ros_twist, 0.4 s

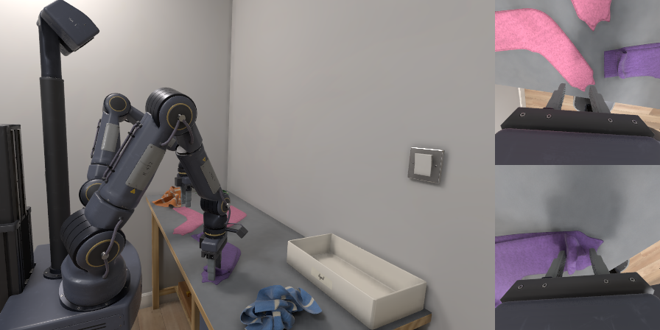R 383 -129 775, 3 5 -100, -62 -78 -5, 46. L 395 279 882, 0 0 -100, 9 -100 0, 46. Base. Camera 94 -906 1231, 44 89 -14, 90 -44 4

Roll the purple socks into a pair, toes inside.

right_twist: {linear: {x: 0.007, y: 0.009, z: -0.002}, angular: {x: 0.00, y: 0.00, z: 0.00}}
right_gripper: {position: 0.042}
left_twist: {linear: {x: 0.000, y: 0.000, z: 0.000}, angular: {x: 0.00, y: 0.00, z: 0.00}}
left_gripper: {position: 0.046}
cmd_vel: {linear: {x: 0.000, y: 0.000}, angular: {z: 0.000}}
